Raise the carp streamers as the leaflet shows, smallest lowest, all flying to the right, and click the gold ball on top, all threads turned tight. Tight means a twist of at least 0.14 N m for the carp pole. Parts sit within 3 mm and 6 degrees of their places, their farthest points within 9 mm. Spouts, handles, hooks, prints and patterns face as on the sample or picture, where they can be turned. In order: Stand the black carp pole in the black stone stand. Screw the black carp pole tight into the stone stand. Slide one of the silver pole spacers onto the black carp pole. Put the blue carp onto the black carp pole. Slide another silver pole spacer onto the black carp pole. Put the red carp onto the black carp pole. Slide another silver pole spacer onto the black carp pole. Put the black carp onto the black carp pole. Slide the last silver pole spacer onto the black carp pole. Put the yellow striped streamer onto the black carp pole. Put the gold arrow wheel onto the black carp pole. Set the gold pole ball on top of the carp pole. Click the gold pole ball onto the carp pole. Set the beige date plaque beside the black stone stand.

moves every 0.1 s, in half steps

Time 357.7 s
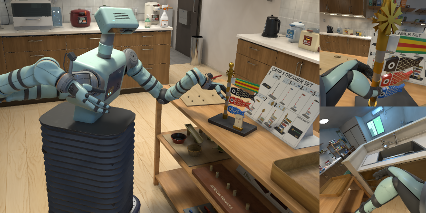C522 R461590494585540535529521407081t513490603i518589604m503590605e356599530 L592642642559564451436500423021t513478604i520444605m505444605e513661689

Lt500496500i500505500m500505500
Lt500496500i500505500m500505500
Lt500501500i500502500m500501500
Lt500496499i500502499m500502499
L497498501t501492498i499503499m500504498
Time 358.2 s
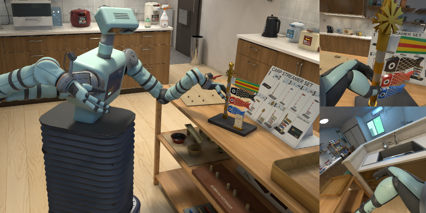C522 R462590494585540535529521407081t513490603i518589604m503590605e356599530 L593642642559564451436500423016t513476604i520448605m505446605e513661689

L497498501500502500500t501489497i499504499m500505498
L499498502500506500500i499505498
L498496503498508499500i499506498m499506498
L498496503498510499500e503494524
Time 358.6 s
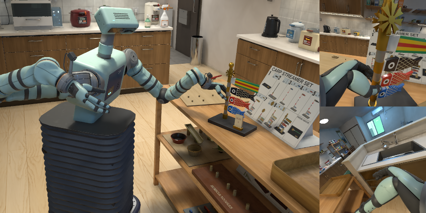C522 R462590494585540535529521407081t513490603i518589604m503590605e356599530 L593642642557564448433500426014t513474604i520448605m505447605e513660691

L498498503500510500500
L498496503500506500500m500506498
hold
hold
